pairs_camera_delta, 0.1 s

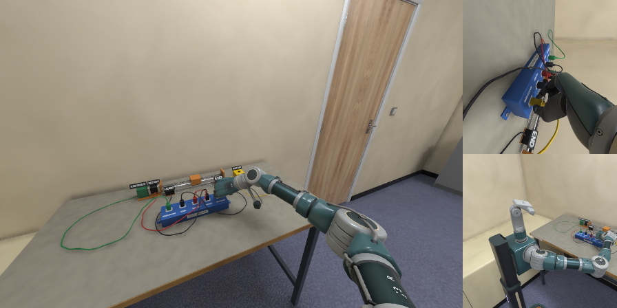R -58 188 726, -33 36 87, -90 14 -40, 5, tips 14 32 124, 16 59 125, 7 45 62, -10 43 56, -22 42 51. Base. Head -17 23. Camera 519, 0 -92 -39

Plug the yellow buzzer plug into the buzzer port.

position x=+1 y=-2 z=+1 rotation rx=+0.2 ry=+0.2 rz=+0.0 grip=+1 thumb thumb_x=-1 thumb_y=-1 thumb_z=+0 index index_x=+0 index_y=+1 index_z=+0 middle middle_x=+0 middle_y=+0 middle_z=+0 ring ring_x=+0 ring_y=+0 ring_z=+0 little little_x=+0 little_y=+0 little_z=+0 | base forward=+0 left=+0 turn_left=+0.0 | head pan=+0.0 tilt=-0.1
